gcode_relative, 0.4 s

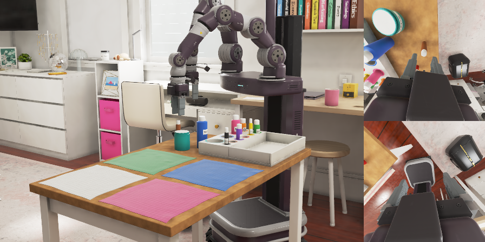R 332 -111 160, 0 0 -100, 0 -100 0, 94. L 516 162 134, 0 0 -100, 18 -98 0, 38. Base. Camera 1255 1928 465, -39 -90 -19, -92 40 -2

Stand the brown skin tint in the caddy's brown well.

T2 G91 G1 X0.0 Y-0.1 Z-4.1 A0.3 B-0.1 C0.0 S38.1
